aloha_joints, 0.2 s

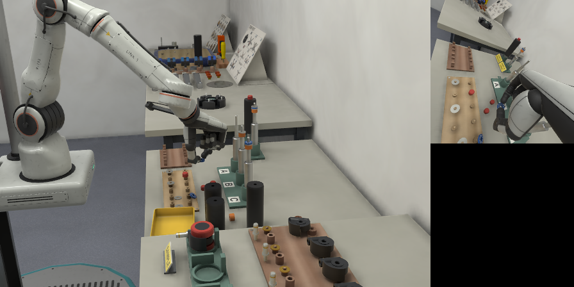R joints 23 12 118 -113 -57 88, 551 -58 109, 2 2 -100, 66 75 3, 6, tips 25 46 155, 25 82 158, 9 64 89, -14 61 79, -31 59 73. Torso joints 397. Base. Camera 425 -1483 701, 11 93 -35, 99 -13 -3
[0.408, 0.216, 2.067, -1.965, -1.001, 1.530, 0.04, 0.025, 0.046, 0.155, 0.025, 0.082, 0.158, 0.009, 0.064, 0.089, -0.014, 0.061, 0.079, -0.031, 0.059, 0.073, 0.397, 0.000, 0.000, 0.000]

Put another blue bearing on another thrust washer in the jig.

[0.372, 0.238, 1.939, -2.004, -1.058, 1.674, 0.00, 0.025, 0.056, 0.151, 0.028, 0.072, 0.152, 0.009, 0.064, 0.089, -0.015, 0.061, 0.079, -0.030, 0.059, 0.073, 0.397, 0.000, 0.000, 0.000]
